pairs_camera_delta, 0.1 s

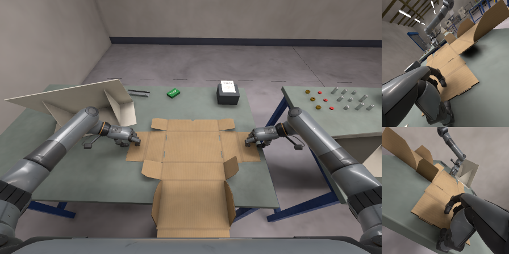R 306 93 758, -21 58 78, -97 -22 -10, 21, tips 17 21 107, 26 72 109, 6 44 75, -13 40 67. L -289 89 761, 21 58 79, -97 20 11, 21, tips 18 -21 107, 26 -72 109, 6 -44 75, -13 -40 67. Base. Head 0 52. Camera 660, 0 -61 -79

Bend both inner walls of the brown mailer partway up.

R: position x=-9 y=+2 z=+2 rotation rx=+0.0 ry=+0.1 rz=-0.1 thumb thumb_x=+0 thumb_y=+0 thumb_z=+0 index index_x=+0 index_y=+0 index_z=+0 middle middle_x=+0 middle_y=+0 middle_z=+0 ring ring_x=+0 ring_y=+0 ring_z=+0 | L: position x=+9 y=+2 z=+1 rotation rx=+0.0 ry=-0.1 rz=+0.2 grip=+1 thumb thumb_x=+0 thumb_y=+0 thumb_z=+1 index index_x=+0 index_y=-1 index_z=+0 middle middle_x=+0 middle_y=+0 middle_z=+0 ring ring_x=+0 ring_y=+0 ring_z=+0 | base forward=+0 left=+0 turn_left=+0.0
